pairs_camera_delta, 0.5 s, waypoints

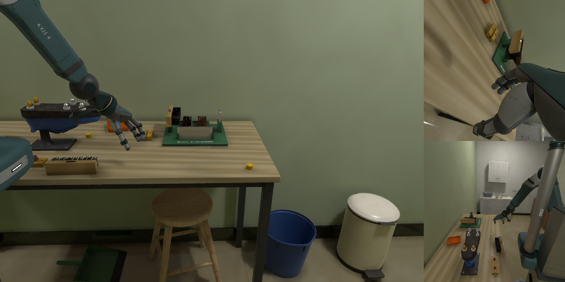R -254 2 982, 40 89 21, 21 -32 92, 71, tips 15 4 124, 21 90 126, 4 90 126. Base. Camera 522, 2 -91 -40

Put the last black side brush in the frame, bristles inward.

position x=-9 y=+35 z=-26 rotation rx=-5.3 ry=-3.8 rz=-6.5 grip=+1 thumb thumb_x=+0 thumb_y=+0 thumb_z=+0 index index_x=+0 index_y=+0 index_z=+0 middle middle_x=+0 middle_y=+0 middle_z=+0 | base forward=+0 left=+0 turn_left=+0.0
